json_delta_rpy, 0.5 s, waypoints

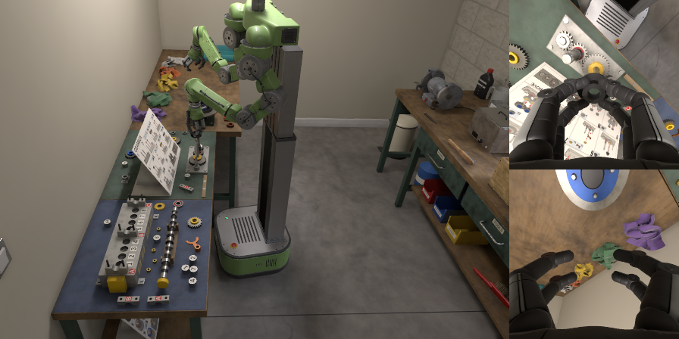R 281 -569 1130, 17 -33 -93, 88 47 0, 52, tips 19 -34 134, 18 34 133, -18 34 134, -18 -34 134. L 331 -1 1005, 0 -1 -100, -49 87 -1, 11, tips 19 13 146, 18 -14 146, -18 -14 146, -18 14 146. Base. Camera 482 1741 2023, -22 -78 -58, -97 23 5

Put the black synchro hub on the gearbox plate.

{"right": {"position": {"x": 0.3, "y": -0.7, "z": -0.4}, "thumb": {"thumb_x": 0.0, "thumb_y": 0.0, "thumb_z": -0.1}, "index": {"index_x": 0.0, "index_y": 0.1, "index_z": -0.1}, "middle": {"middle_x": 0.0, "middle_y": -0.3, "middle_z": -0.3}, "ring": {"ring_x": 0.0, "ring_y": 0.6, "ring_z": -0.3}}, "left": {"position": {"x": -0.9, "y": 6.6, "z": -79.5}, "rotation": {"roll": 0.7, "pitch": -0.1, "yaw": 0.6}, "grip": 0.00, "thumb": {"thumb_x": -0.9, "thumb_y": -10.6, "thumb_z": -4.7}, "index": {"index_x": 1.0, "index_y": 15.0, "index_z": -6.0}, "middle": {"middle_x": 1.0, "middle_y": 16.1, "middle_z": -6.9}, "ring": {"ring_x": 1.0, "ring_y": -15.0, "ring_z": -6.0}}, "base": {"forward": 0.0, "left": -0.1, "turn_left": 0.0}}
